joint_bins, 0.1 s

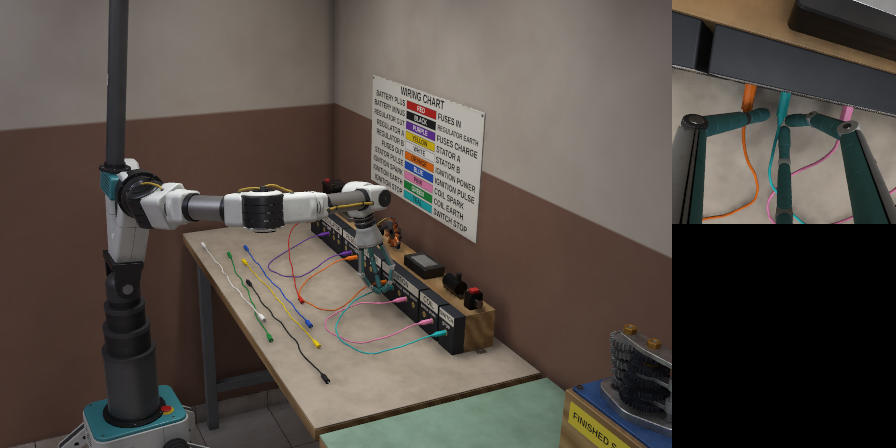R joints 117 63 -117 80 -90 74 -52, 642 -452 54, 20 -12 -97, -37 -93 3, 16, tips 0 -26 199, 7 4 200, -7 5 200. Torso joints 265. Base. Camera -429 -2183 997, 44 83 -34, 88 -47 0

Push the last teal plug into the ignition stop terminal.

134 132 129 137 124 134 138 23 128 128 128 128 128 128 128 128 128 128 128 128 128
